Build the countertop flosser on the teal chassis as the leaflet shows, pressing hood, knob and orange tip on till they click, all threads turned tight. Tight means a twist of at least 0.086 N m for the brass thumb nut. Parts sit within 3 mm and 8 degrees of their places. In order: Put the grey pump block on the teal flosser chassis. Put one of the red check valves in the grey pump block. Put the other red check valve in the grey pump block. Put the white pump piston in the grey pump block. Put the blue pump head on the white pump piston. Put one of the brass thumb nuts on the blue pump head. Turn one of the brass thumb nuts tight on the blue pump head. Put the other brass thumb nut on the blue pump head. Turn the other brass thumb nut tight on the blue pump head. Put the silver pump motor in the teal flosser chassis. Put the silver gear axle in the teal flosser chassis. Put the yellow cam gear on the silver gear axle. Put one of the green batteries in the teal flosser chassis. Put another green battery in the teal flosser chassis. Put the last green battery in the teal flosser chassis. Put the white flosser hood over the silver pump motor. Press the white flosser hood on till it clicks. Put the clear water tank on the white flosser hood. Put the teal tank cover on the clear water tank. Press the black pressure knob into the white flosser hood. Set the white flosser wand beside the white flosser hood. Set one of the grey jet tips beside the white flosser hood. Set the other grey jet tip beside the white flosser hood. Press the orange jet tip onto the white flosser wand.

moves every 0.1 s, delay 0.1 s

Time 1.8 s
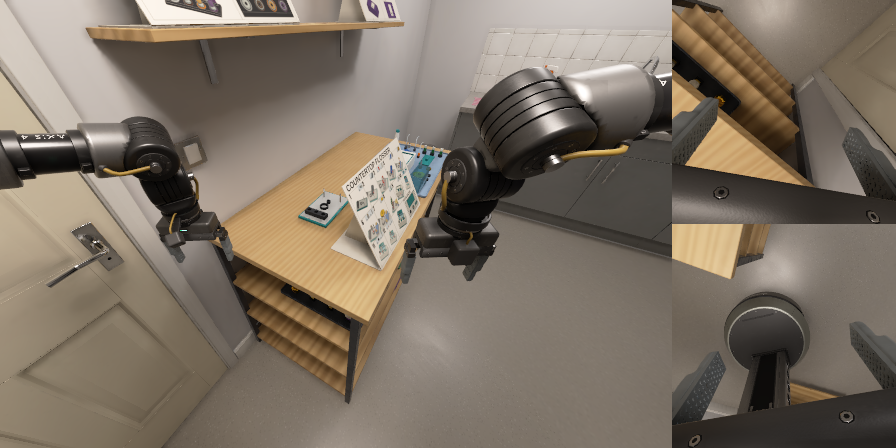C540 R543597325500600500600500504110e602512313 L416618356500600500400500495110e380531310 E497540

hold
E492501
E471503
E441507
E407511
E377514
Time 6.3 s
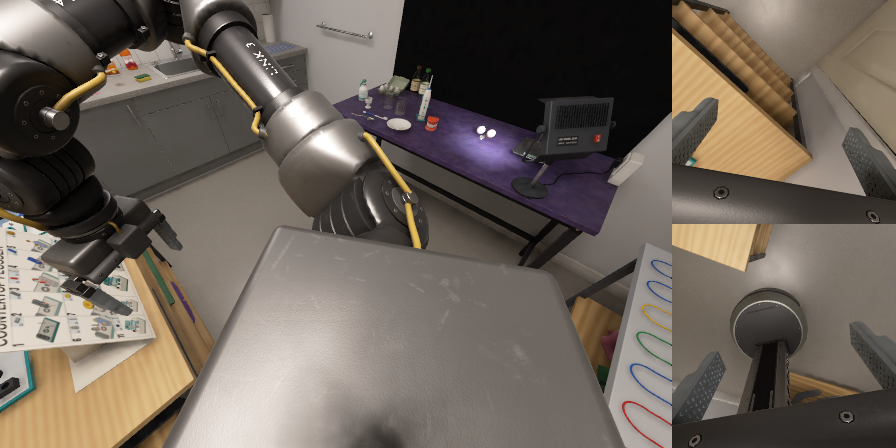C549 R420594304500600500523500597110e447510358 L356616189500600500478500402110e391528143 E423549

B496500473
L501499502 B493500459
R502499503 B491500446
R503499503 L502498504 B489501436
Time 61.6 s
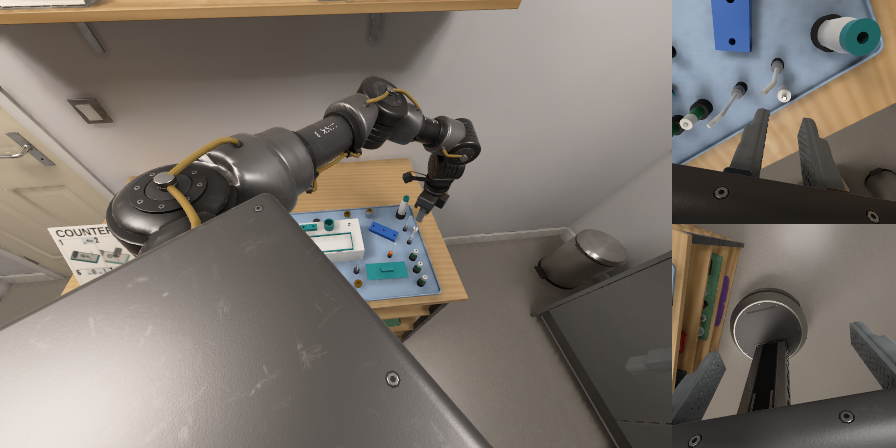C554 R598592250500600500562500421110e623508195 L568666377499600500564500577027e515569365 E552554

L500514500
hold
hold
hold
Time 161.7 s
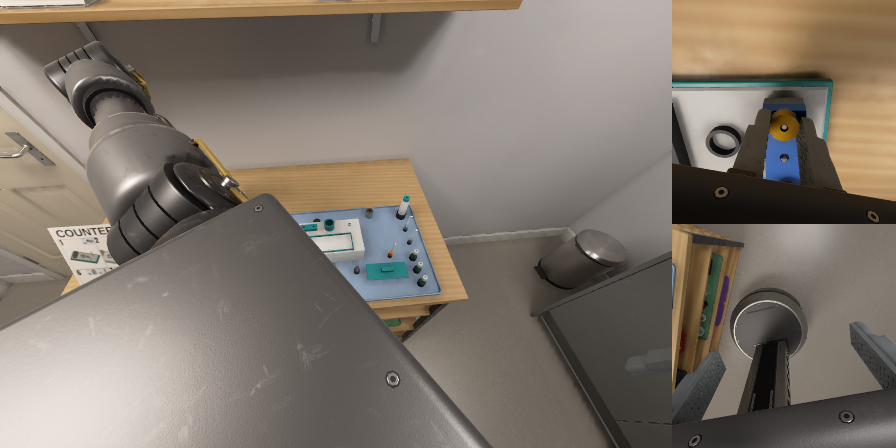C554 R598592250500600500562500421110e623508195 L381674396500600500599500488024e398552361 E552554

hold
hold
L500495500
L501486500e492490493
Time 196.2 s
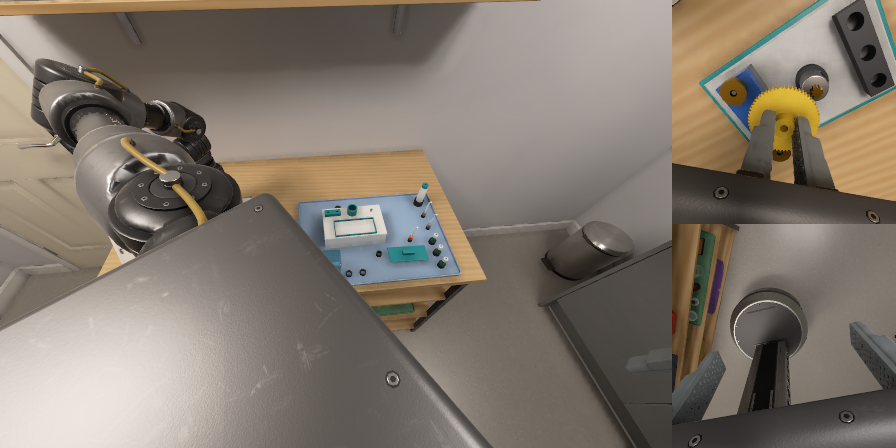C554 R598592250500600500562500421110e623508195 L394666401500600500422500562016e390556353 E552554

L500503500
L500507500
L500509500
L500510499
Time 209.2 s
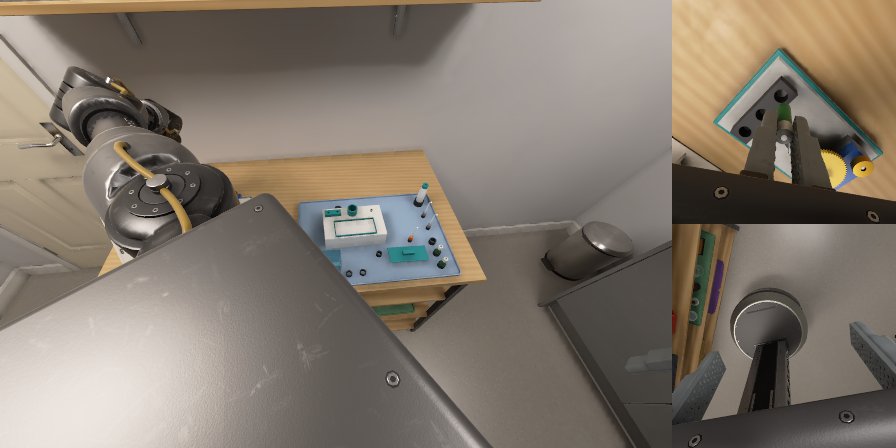C554 R599592250500600500562500421110e623508195 L370666406500600500580500560013e394560357 E552554

L501507497
hold
hold
hold
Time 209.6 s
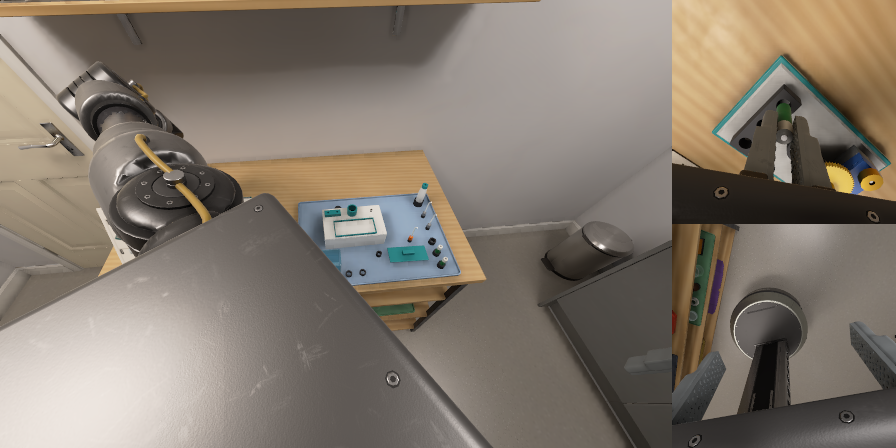C554 R598592250500600500562500421110e623508195 L370669406500600500580500560013e397560359 E552554

L500503501
L500507501
L499510501
L499512500
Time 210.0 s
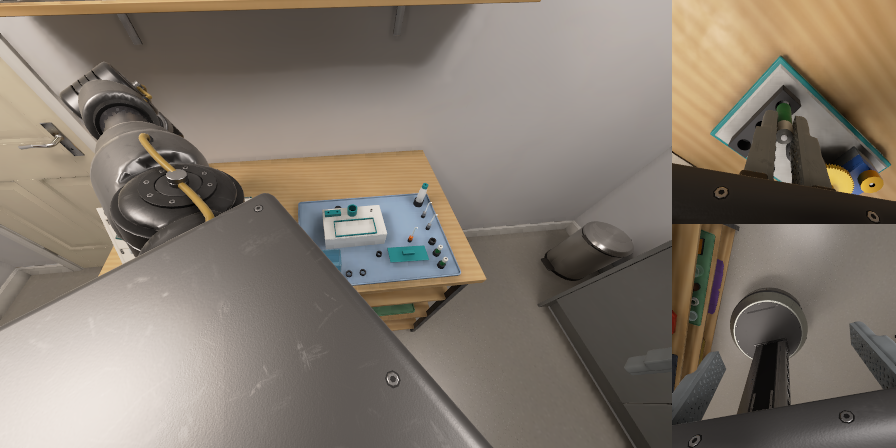C554 R599592250500600500562500421110e623508195 L370671406500600500580500560013e398560361 E552554

L500513500
L501517499
L501517500
hold
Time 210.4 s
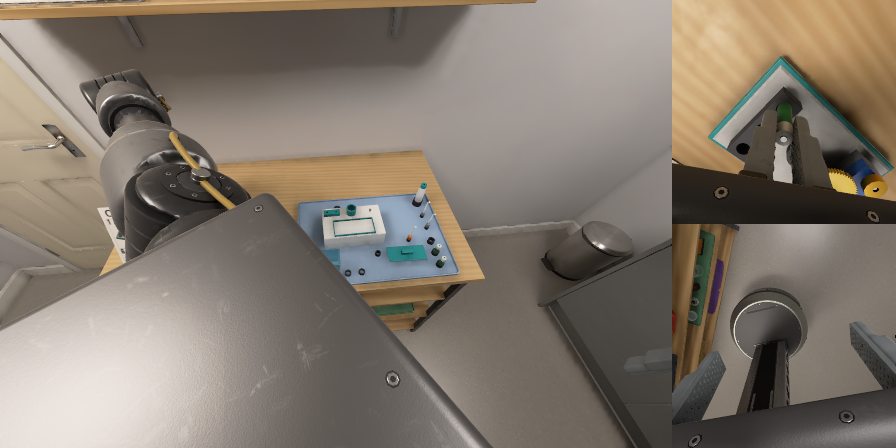C554 R598593250500600501562501421110e622508197 L368673408500600502580499560014e400563366 E552554

hold
hold
hold
L499502503
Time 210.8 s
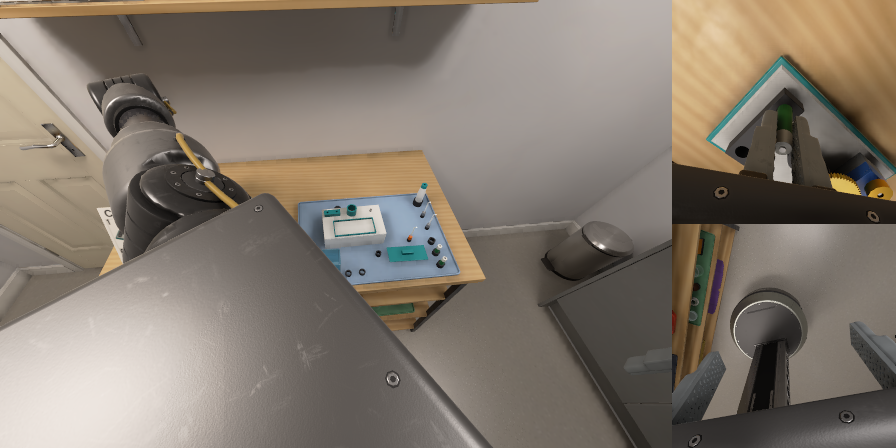C554 R598593250500600500562500421110e622508196 L369674407501600500580499560014e402564365 E552554

L499497502
L499496502
hold
L501497498
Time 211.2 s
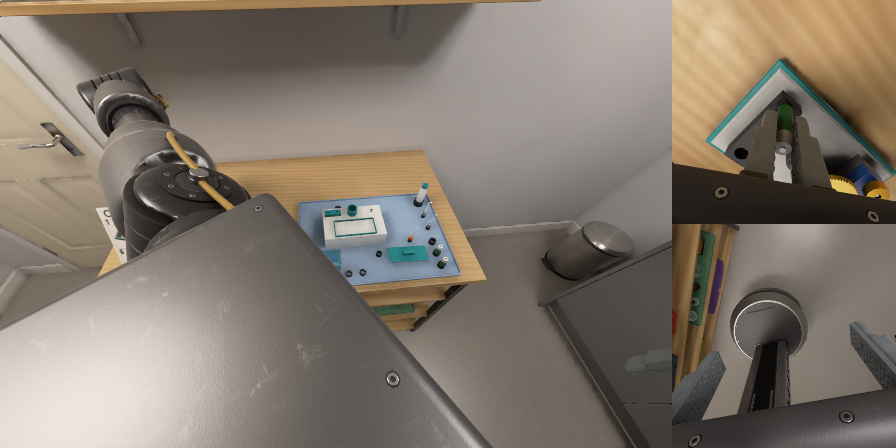C554 R599592250500600500562500421110e623508194 L370674406500600500580500560013e401561362 E552554

L502497498500500500500
hold
hold
L499501502498500498500
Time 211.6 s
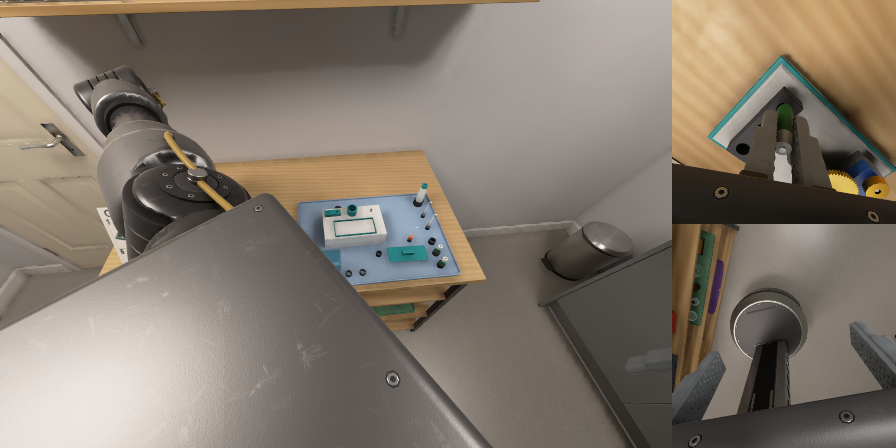C554 R598592250500600500562500421110e622508195 L370673406500600500580500560013e400561363 E552554

L499500503496500497500
L500499501494500496500
L502499500494500496500
L502500497494500496500
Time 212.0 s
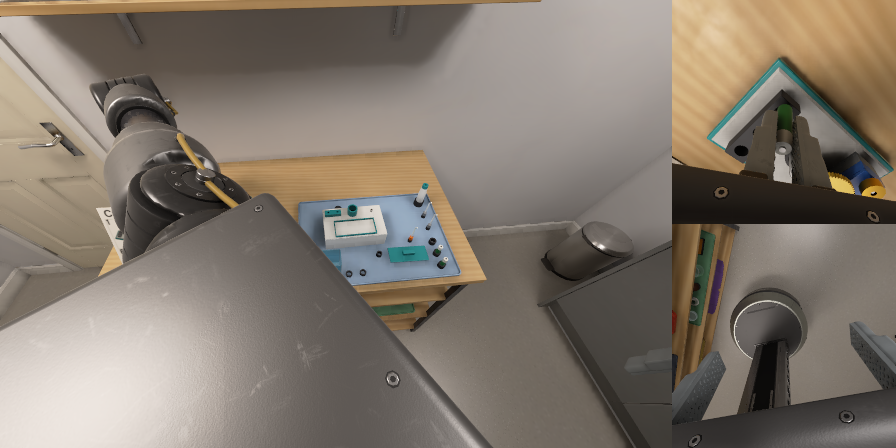C554 R599592250500600500562500421110e623508195 L370673407503600496580500560013e404565365 E552554

L502501498495500496500
L500501498496500497500
L498500498497500497500
L499502498
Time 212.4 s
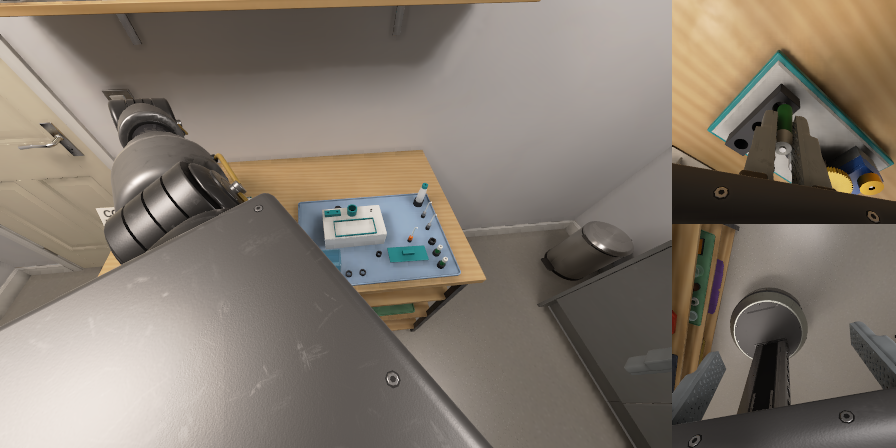C554 R599592250500600500562500421110e623508195 L370673406508599489580500560013e404573363 E552554

L499505498
L500510500
L500512500
L500512500
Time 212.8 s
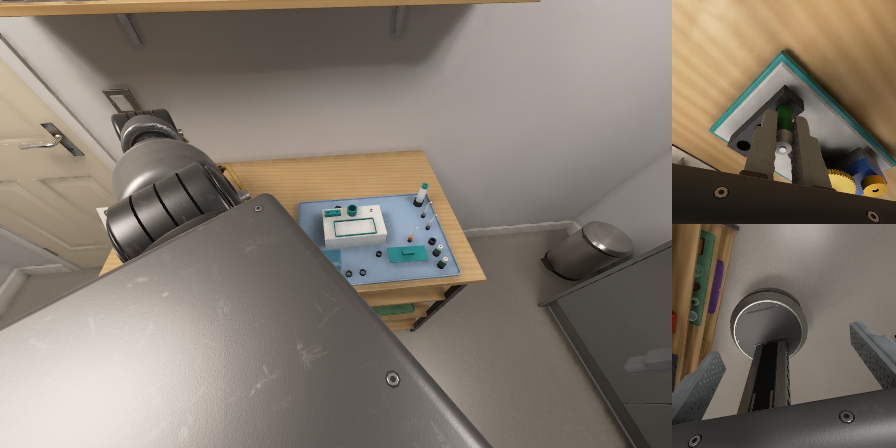C554 R598592250500600500562500421110e623508195 L370675406509599488580500560013e403579361 E552554

L500508501
L500504500
hold
hold
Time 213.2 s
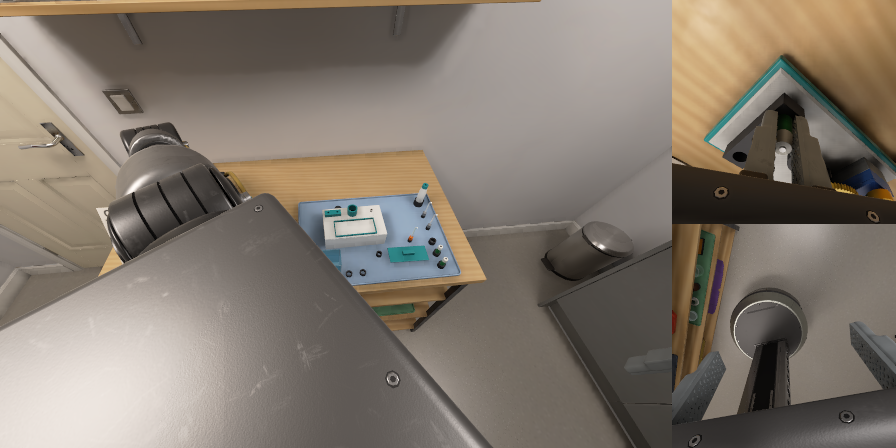C554 R599592250500600500562500421110e623508195 L370678406510599487580500560013e404584359 E552554

hold
L500500500499500500512
hold
hold
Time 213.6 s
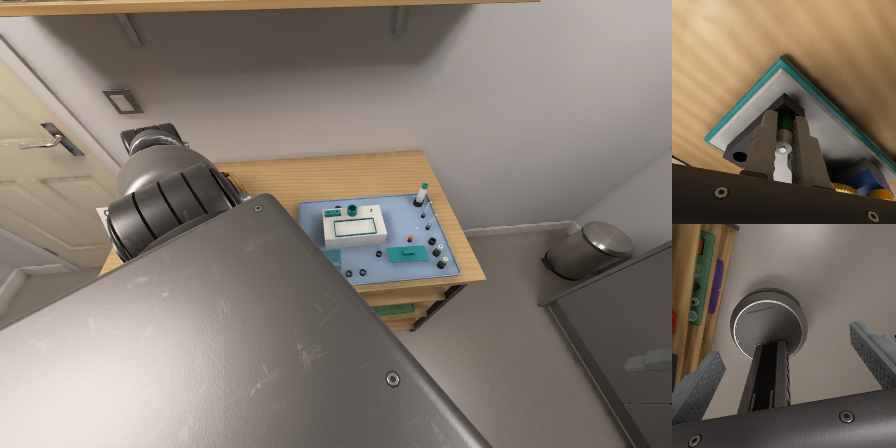C554 R598592250500600500562500421110e623508195 L370678406509599487580500560013e404585359 E552554

hold
hold
hold
L501500501501500501500
L501497502503501502500
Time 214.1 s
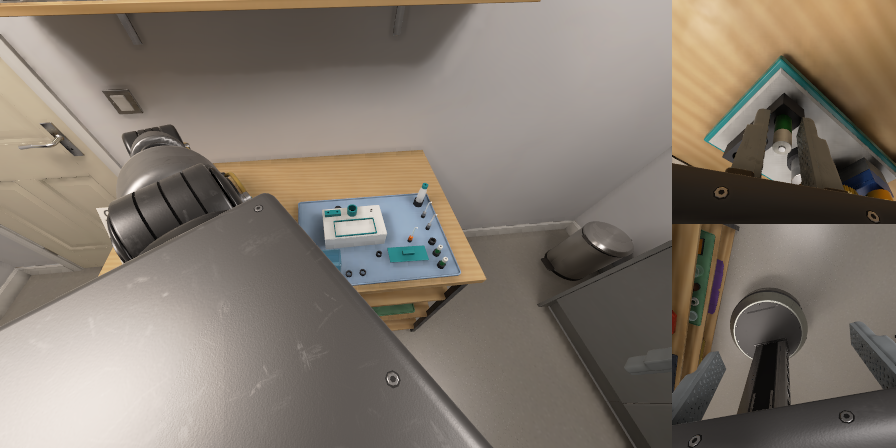C554 R598592250500600500562500421110e623508195 L370678406509599487580501560025e404585359 E552554

L501493503505500503500
L499489502506500504500
L498489502506499504500e500459511
L497490500506499504500
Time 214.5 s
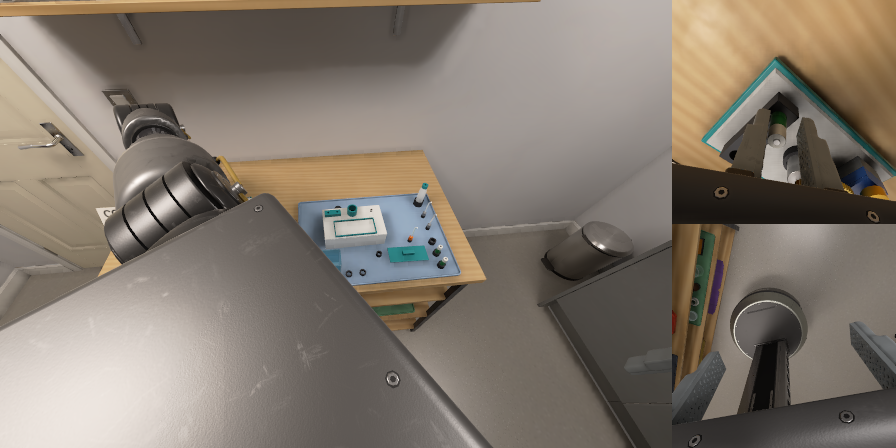C554 R599592250500600500562500421110e623508195 L370676407505600493580500560025e404575363 E552554

L497490499506500504500
L497485498504500504500
L500471499
L505459498
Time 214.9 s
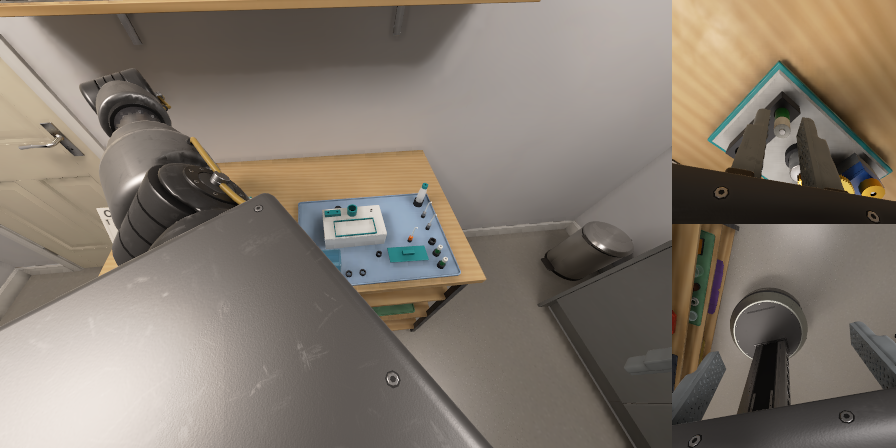C554 R598592250500600500562500421110e623508195 L369671407500600500580500560025e401562363 E552554

L511456497
L518461495
L526469494
L534477492
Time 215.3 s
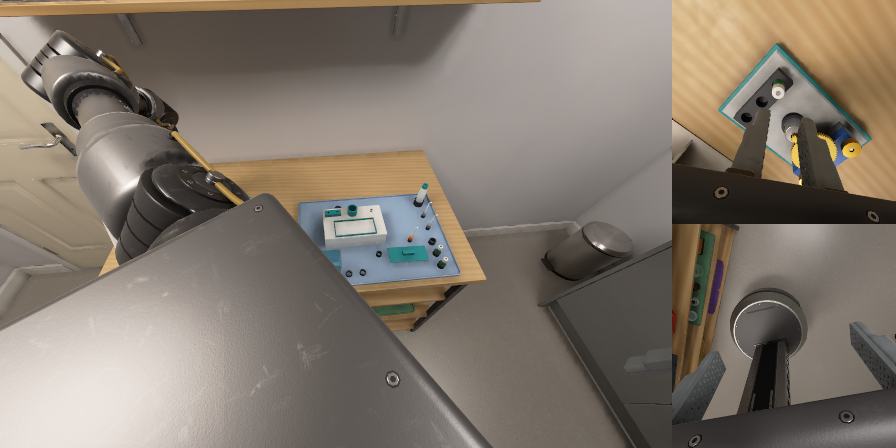C554 R599592250500600500562500421110e623508195 L374656406500600500580500560025e394549358 E552554

L542485490
L550491489
L557496487
L561499485
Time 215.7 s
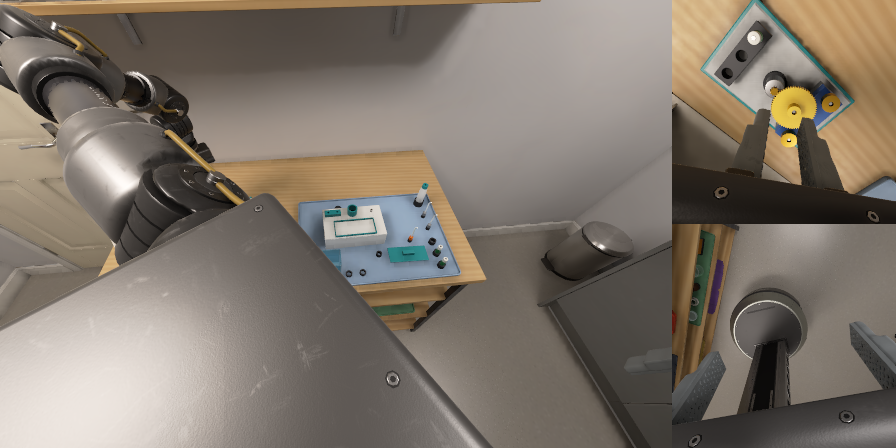C554 R599592250500600500562500421110e623508195 L390651402500600500580500560025e391541353 E552554

L563500484500501499500
L562500485
L562500485
L563501485
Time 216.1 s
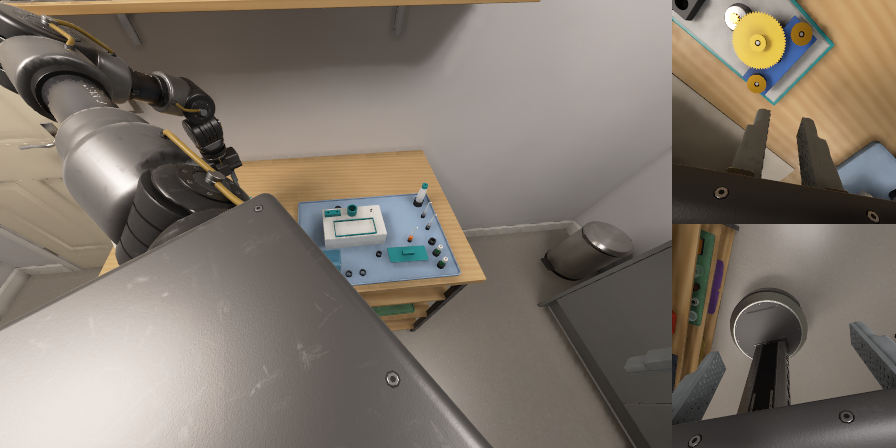C554 R598592250500600500562500421110e623508195 L413650396500600500580500559025e391540353 E552554

L564501484
L563501485
L562501484
L562501485
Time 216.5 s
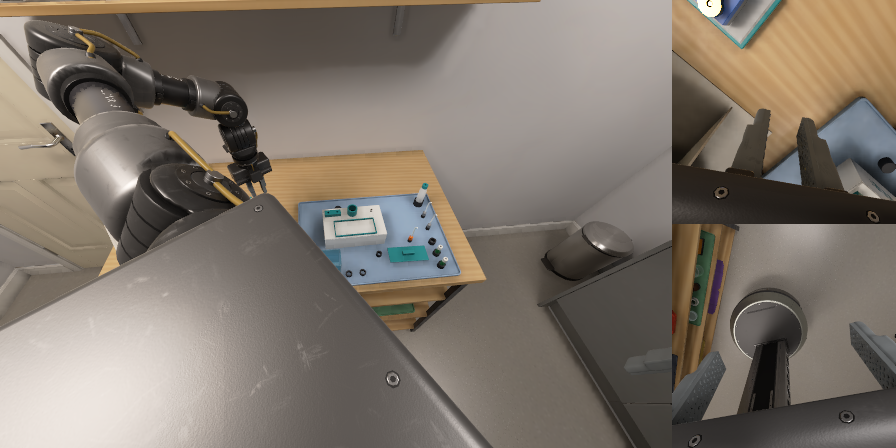C554 R598592250500600500562500421110e623508195 L437651390500600500580500559025e396546358 E552554

L562502484
L563502485
L563503484
L563503485e545532525
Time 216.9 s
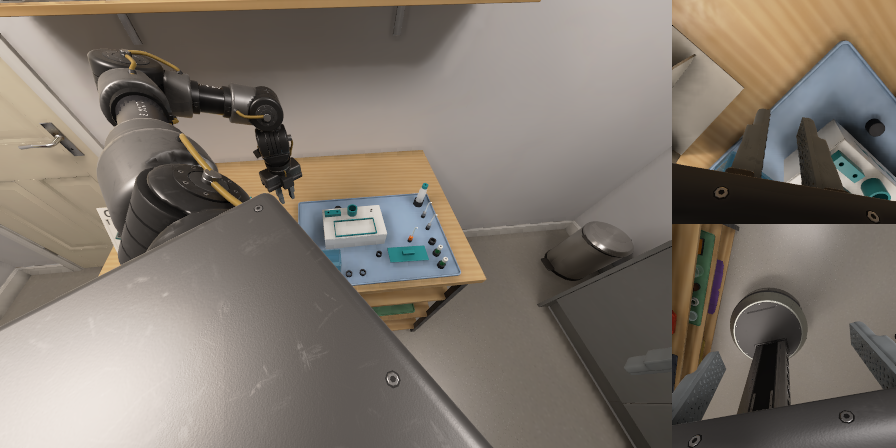C554 R599592250500600500562500421110e623508195 L460651384500600500580500559025e406556367 E552554

L563503484e550528524
L563503485e557519524
L562503484e561511522
L562503485500501500500e562506519
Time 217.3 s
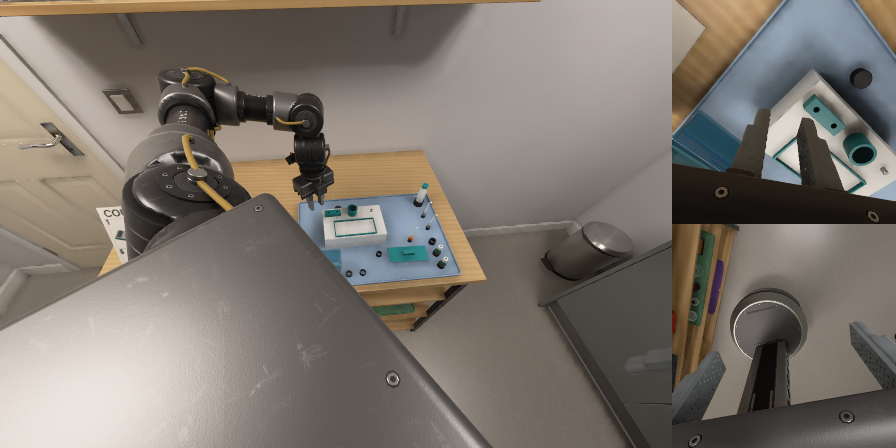C554 R598592250500600500562500421110e623508195 L484652378500600500580500559025e424566376 E552554

L561503484e565499516
L562504484e567493513
L562504484e570488509
L562504485e570486504
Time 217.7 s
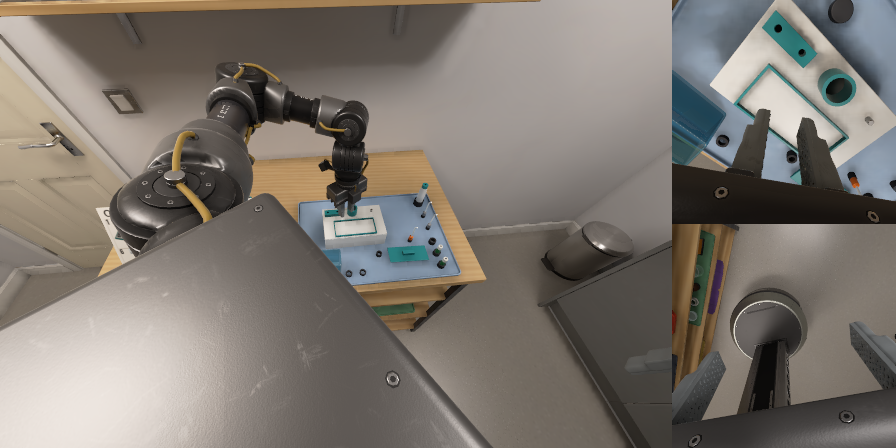C554 R598592250500600500562500421110e623508195 L507654373500600500581500559025e448566382 E552554

L562504485e568489499
L562504485e567489494
L562504484e566495489
L562504484e566500484
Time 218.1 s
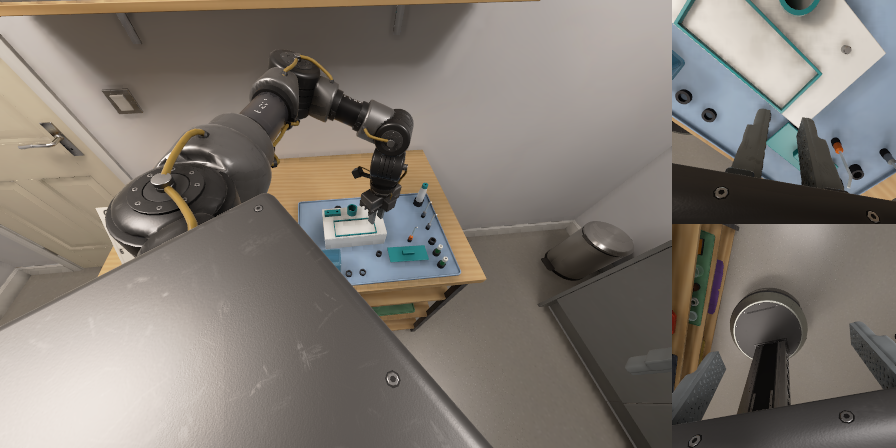C554 R598592250500600500562500421110e623508195 L531655367500600500581500559025e474562382 E552554

L562504485e560504481
L562505484
L562505485
L561505484500501500500
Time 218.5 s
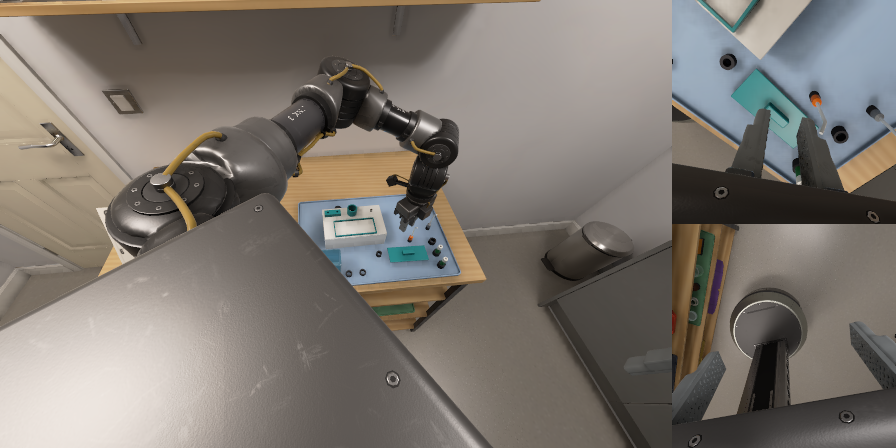C554 R598592250500600500562500421110e623508195 L554657361500600500581500559025e498563375 E552554

L559508485
L553514486
L543520489
L530523493
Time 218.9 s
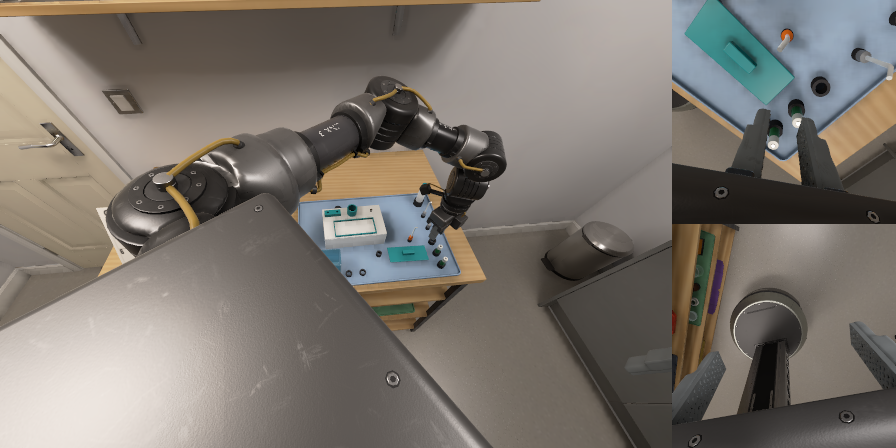C554 R598592250500600500562500421110e623508195 L575661356499600499581501558025e519566362 E552554

L515523497
L505519500
hold
L500504501
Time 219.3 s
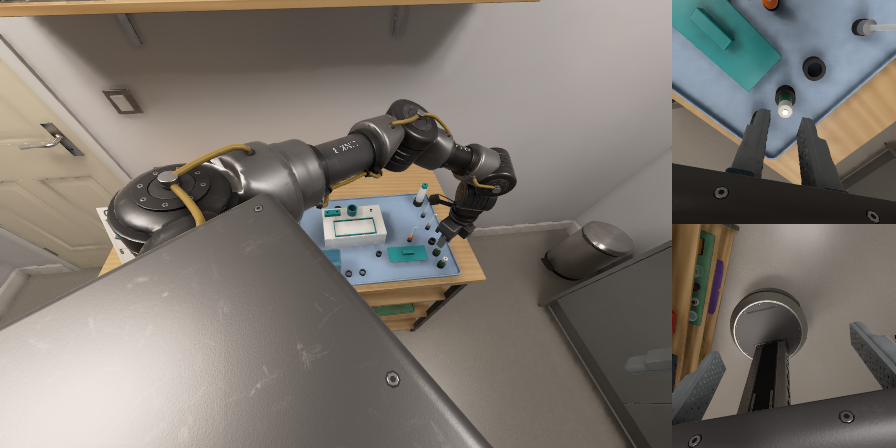C554 R598592250500600500562500421110e623508195 L581669354500600499581501558025e527572353 E552554

L500500500
hold
hold
L500504500
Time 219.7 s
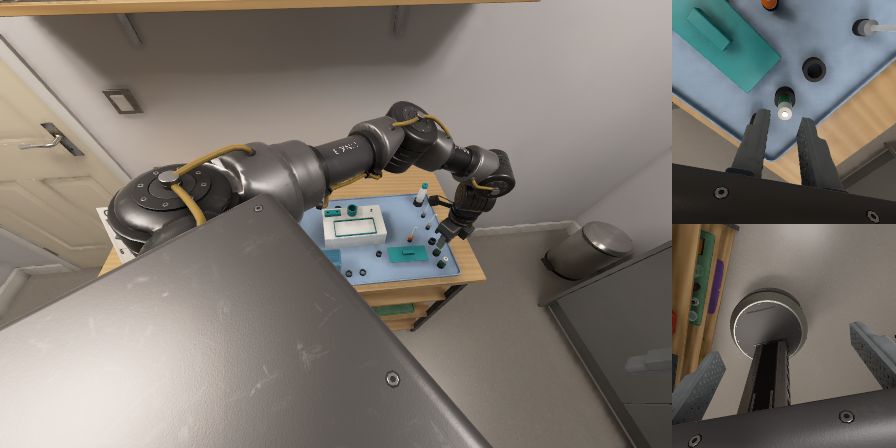C554 R598592250500600500562500421110e623508195 L582669354500600500581500558025e527573353 E552554

L500510501
L500518500
L500523500
L500521499
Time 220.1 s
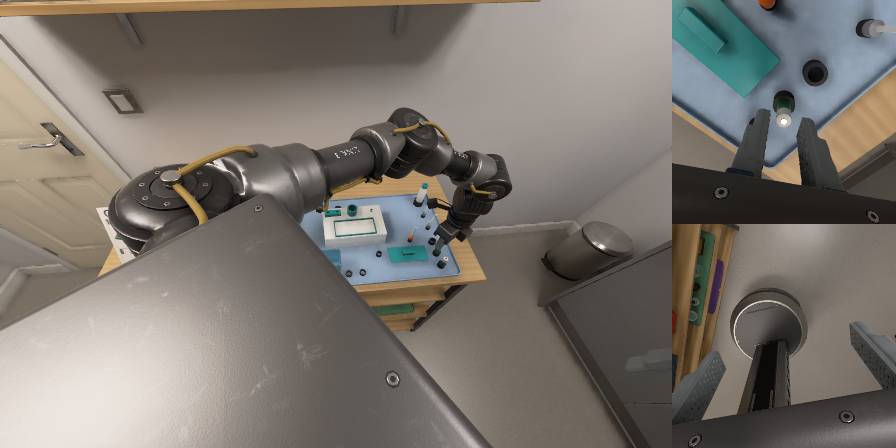C554 R598592250500600500562500421110e623508195 L582674354500600500581500558025e528575352 E552554

L500515500
L500508500
hold
hold
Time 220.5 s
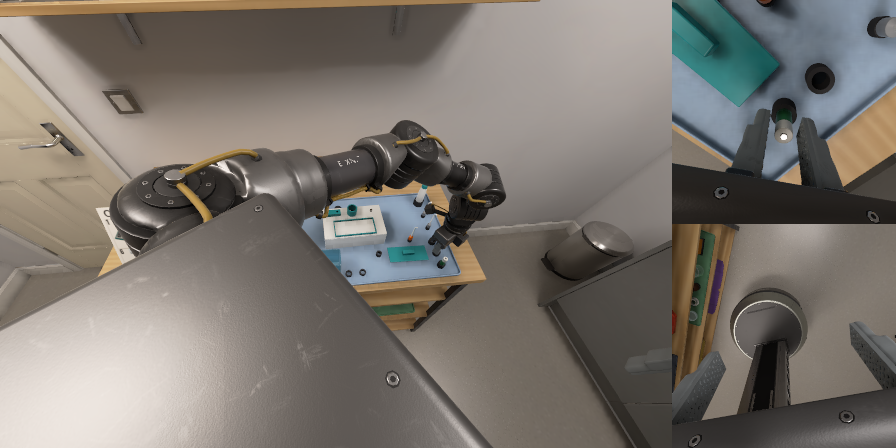C554 R598592250500600500562500421110e623508195 L582679354500600500581500558025e529580349 E552554

L500500500500500500484
hold
hold
hold
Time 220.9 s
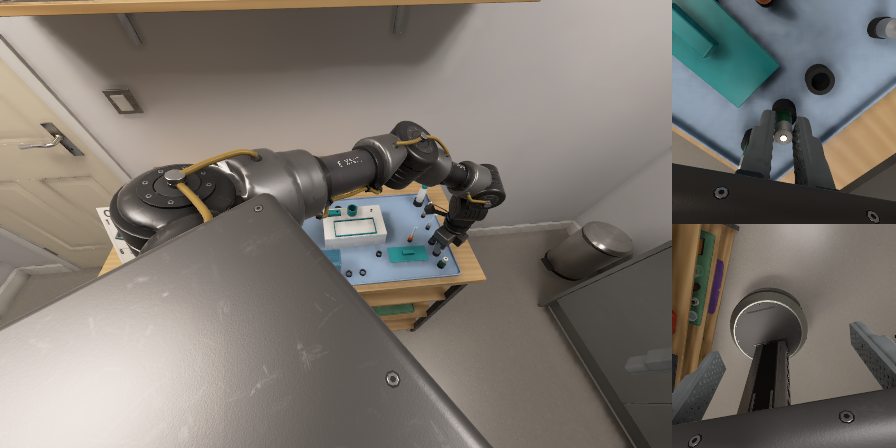C554 R598592250500600500562500421110e623508195 L582679354500600500581500558014e529580349 E552554

hold
hold
hold
L499500500500500500490
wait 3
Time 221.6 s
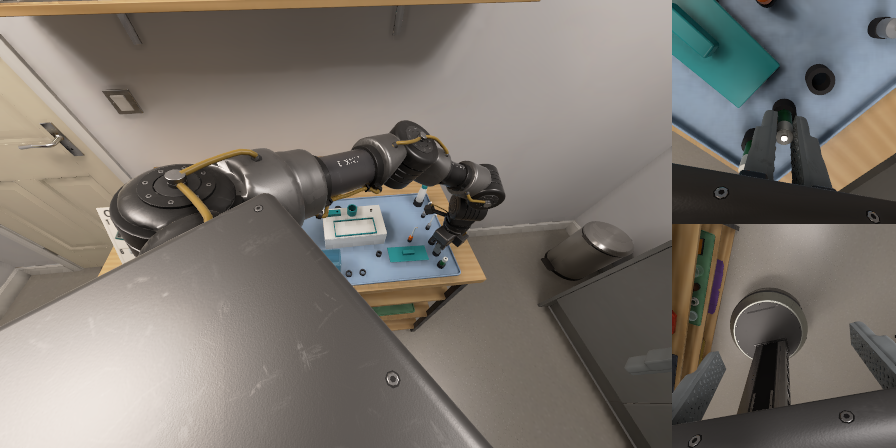C554 R598592250500600500562500421110e623508195 L582679354500600500581500558013e529580349 E552554

hold
L500488500
L500476500
L498462500e492471517
L495457500
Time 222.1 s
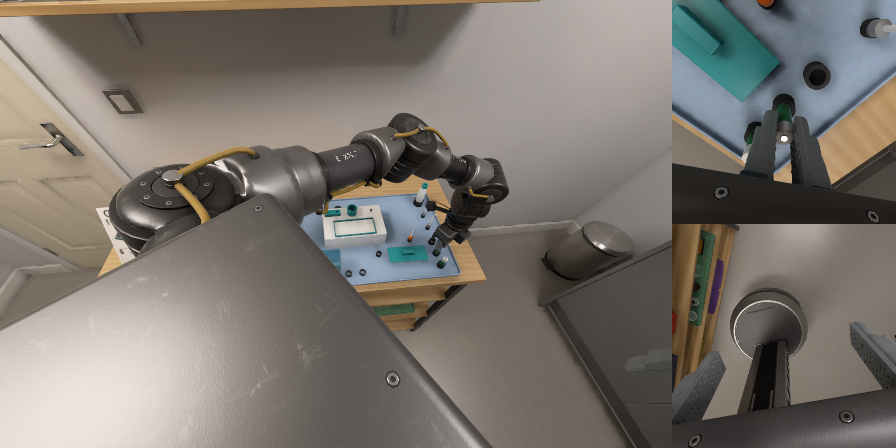C554 R598592250500600500562500421110e623508195 L582674354500600500581500558013e528577351 E552554

L488457502500500500500
L482462504
L473471506
L467479508500501500500e471478526
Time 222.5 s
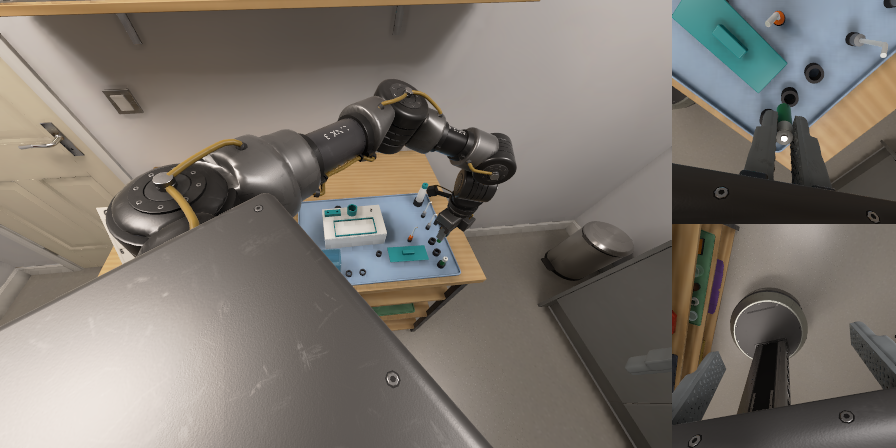C554 R598592250500600500562500421110e623508195 L577659355500600500581500558013e522566359 E552554

L457487509e465479528
L450492510500502500500
L442498511499502501500
L439500512499502501500
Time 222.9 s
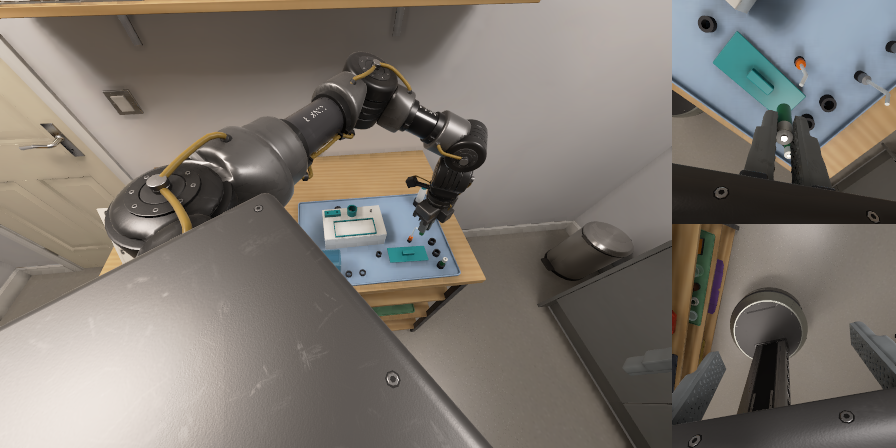C554 R598593250500600500562500421110e623508195 L560654359501600501582499557013e509559370 E552554

L437501513499502501500
L437501513500502500500
L437501513500503500500
L437501512
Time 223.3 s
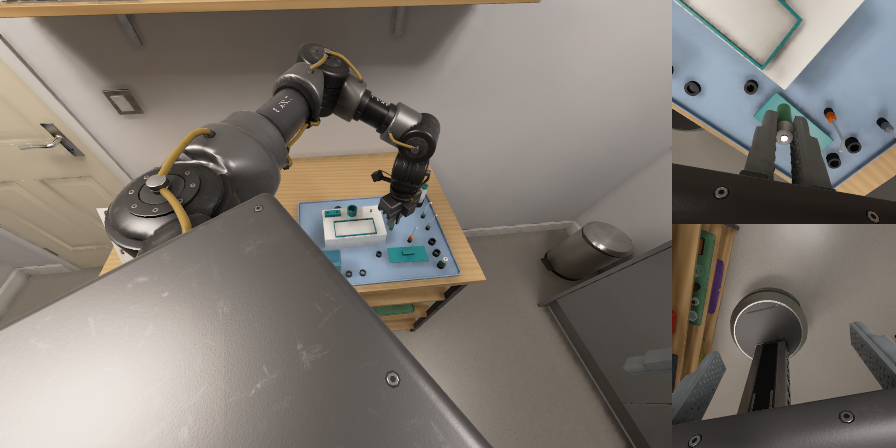C554 R598593250500600500562500421110e623508195 L537655364501600500584499554013e488559379 E552554

L437501512500502501500e439496510
L437501512500502501500e439496505
L438501513e438497502
L438500513499502500500e434501497
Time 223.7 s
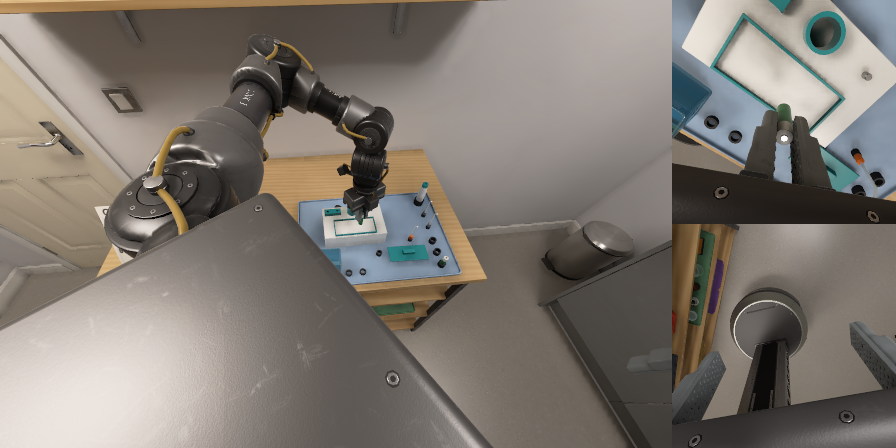C554 R598592250500600500562500421110e623509195 L513654368500600500586500552013e465558384 E552554

L437503512500502500500
L436501513500503500500
L437501513
L438501513500502501500
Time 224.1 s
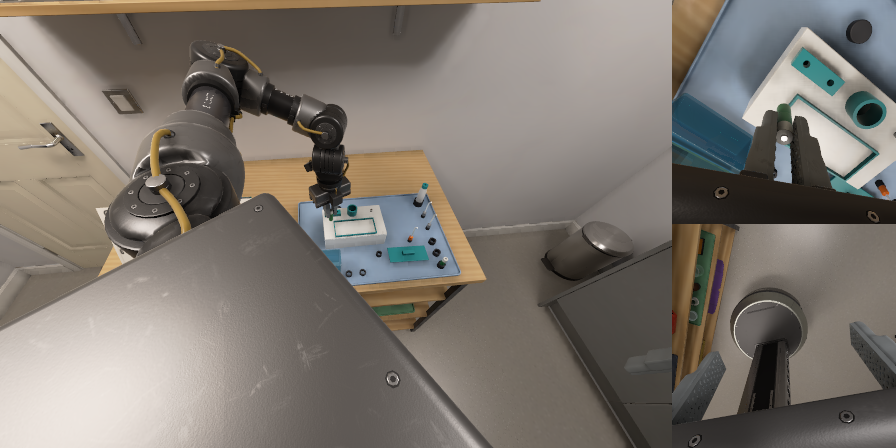C554 R598592250500600500562500421110e623508195 L490655373500600500587500549013e439558381 E552554

L438501512500502501500
L438501512500502500500
L437501513500502500500
L437501513500502500500
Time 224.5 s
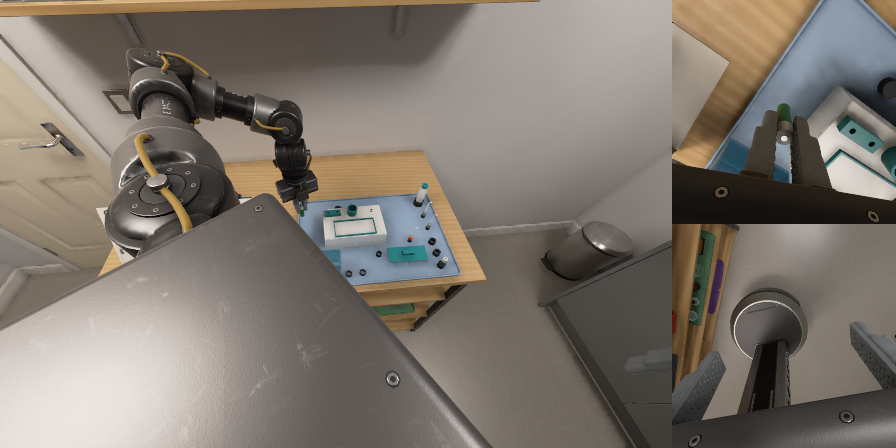C554 R598592250500600500562500421110e623508195 L466656378500600500588500547013e415558373 E552554

L438501512500502500500
L438500512500502500500e458501464
L438500513501502501500
L438501513501502500500
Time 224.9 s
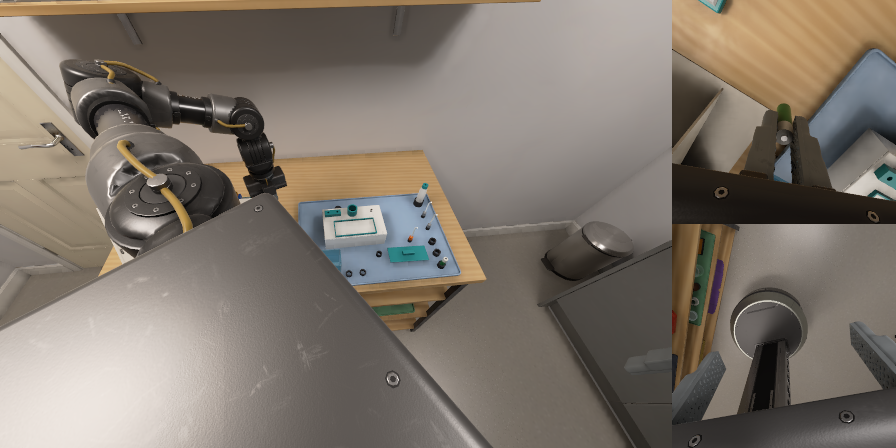C554 R599592250500600500562500421110e623508195 L442656383500600499590500544013e397557360 E552554

L437501513501502501500
L437501513500502500500
L438501513500502500500
L437501512500502500500e485499482
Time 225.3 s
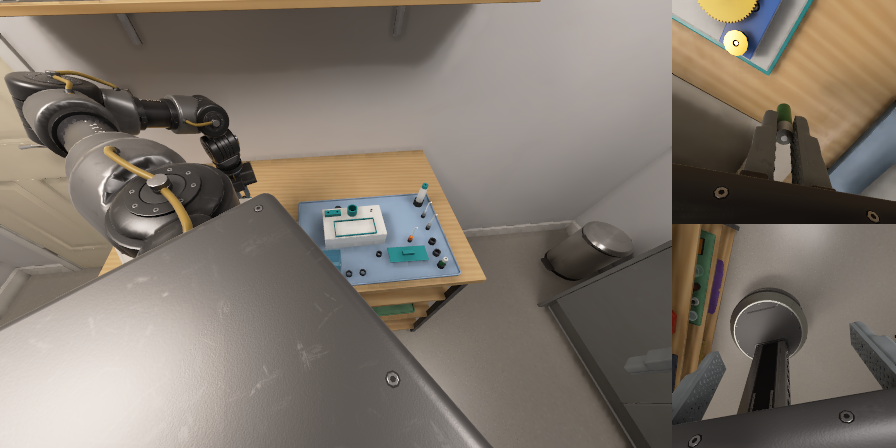C554 R599592250500600500562500421110e623508195 L419656388500600500591500542013e386557349 E552554

L438501512501502501500e489498484
L438501512501502501500e492499490
L437501513500502501500e498497498
L438502513500502500500e501499503
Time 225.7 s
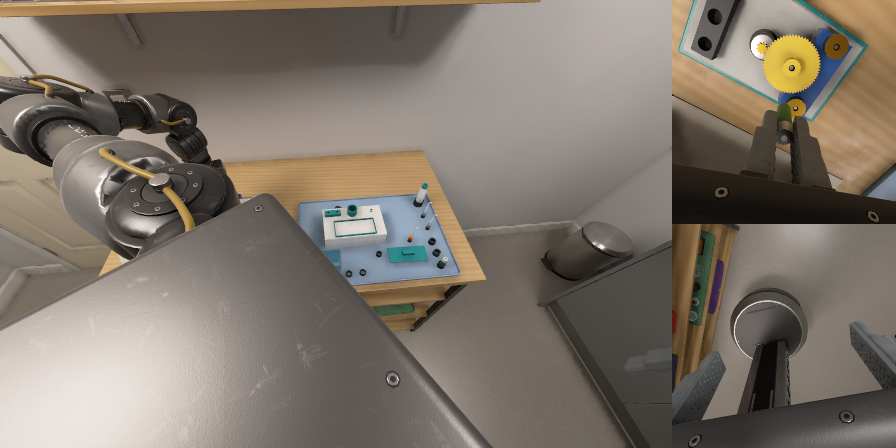C554 R599592250500600500562500421110e623508195 L395657393500600500592500539013e382556343 E552554

L441505512e505501508
L448508511501502501500e508503511
L464511508e509505512
L480512505e507507510
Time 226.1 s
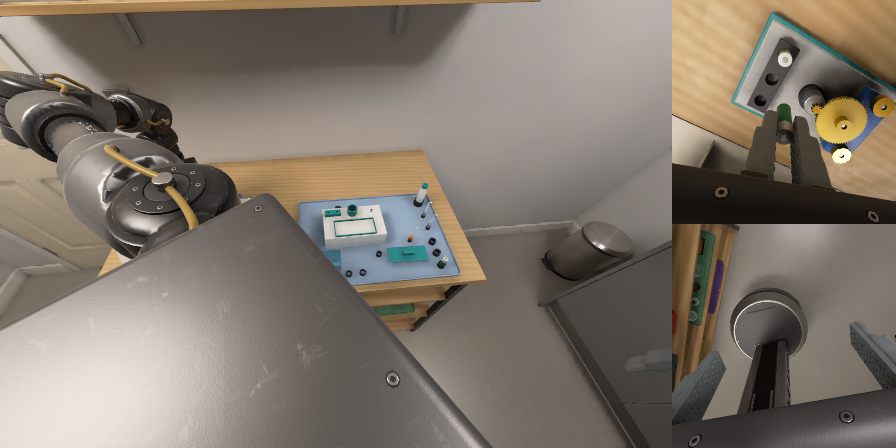C554 R599592250500600500562500421110e623508195 L374659397500600500593500537013e383556345 E552554

hold
L499503500
L500500499
hold
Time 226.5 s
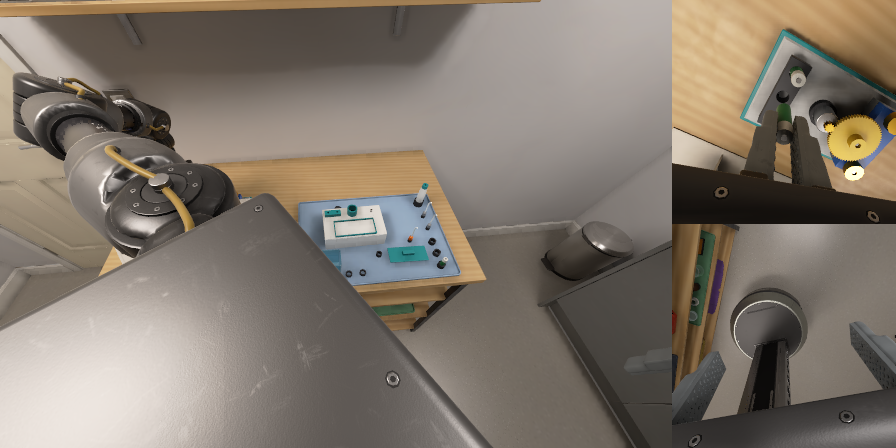C554 R598592250500600500562500421110e623508195 L371662398500600500593500537013e385558347 E552554

hold
L500511500
L500520499
L501525500
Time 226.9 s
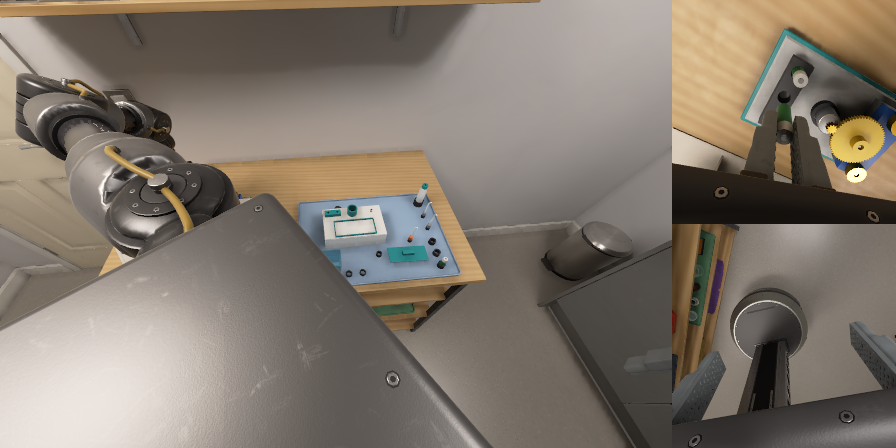C554 R598592250500600500562500421110e623508195 L370664398500600500593500537013e386558348 E552554

L500521502
L496513506502499501500e511498513
L498509504e515487519
L500511498500500500500
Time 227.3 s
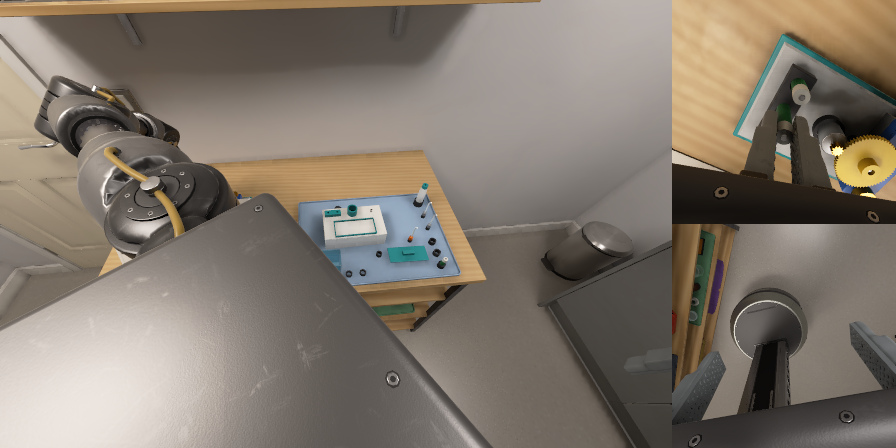C554 R599592250500600500562500421110e623508195 L370672399499600501593500538013e389562352 E552554

L504514495
L504517494497501499500
L502516498498500499500
hold
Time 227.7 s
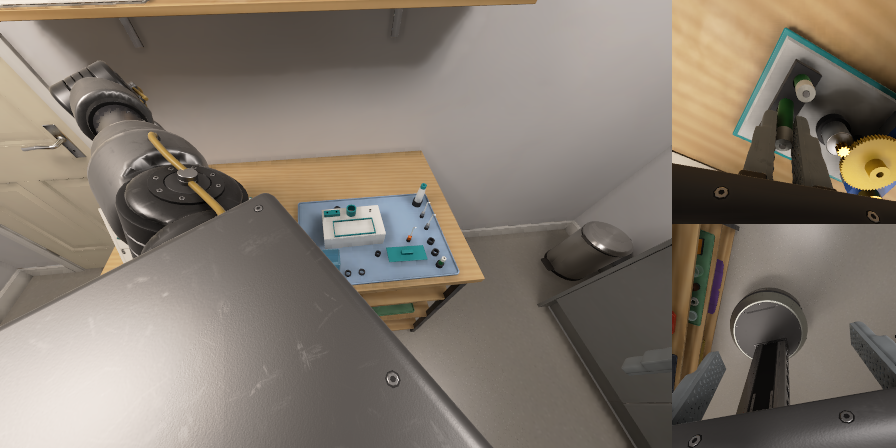C554 R598594250500600500562500421110e622509197 L369674399499600501593500537014e394559361 E552554

hold
hold
L500503503
L500497503
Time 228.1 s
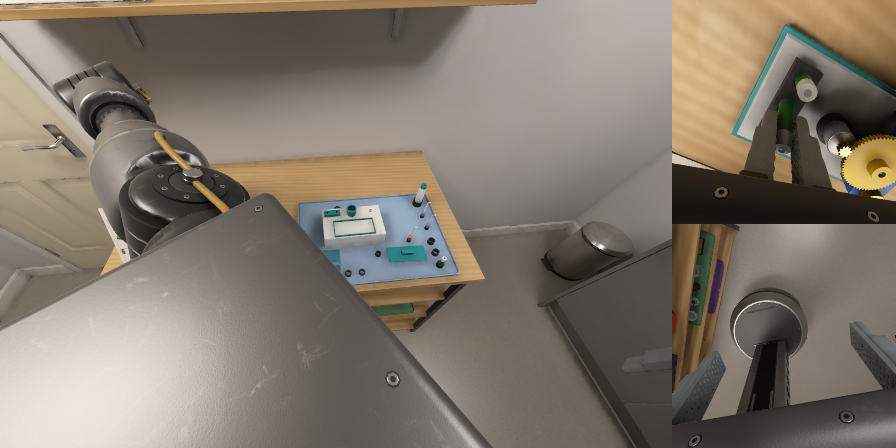C554 R598593250500600500562500421110e622509197 L370675399501600501593499537013e396559361 E552554

L500496503
hold
hold
hold
